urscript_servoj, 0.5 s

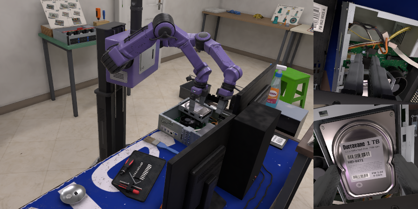R joints 135 -8 35 99 -14 -48 82, 444 3 857, 0 3 -100, 30 95 2, 89. L joints 98 13 68 66 100 79 6, 570 -1 864, -10 -28 -95, -24 -92 30, 13. Torso joints 696. Base. Camera 706 -1216 1532, -33 81 -49, 91 42 7
servoj([2.3594, -0.1431, 0.6095, 1.7345, -0.2520, -0.8337, 1.4232]) # right
rq_move(14) # right
servoj([1.7113, 0.2308, 1.1871, 1.1509, 1.7406, 1.3824, 0.1121]) # left
rq_move(218) # left
set_torso([0.696])
set_base([0.000, 0.000, 0.0000])

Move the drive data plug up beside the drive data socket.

servoj([2.3774, -0.1590, 0.6154, 1.7261, -0.2326, -0.8703, 1.4417]) # right
rq_move(0) # right
servoj([1.7144, 0.2338, 1.1878, 1.1575, 1.7397, 1.3805, 0.1164]) # left
rq_move(228) # left
set_base([0.000, 0.000, -0.0001])
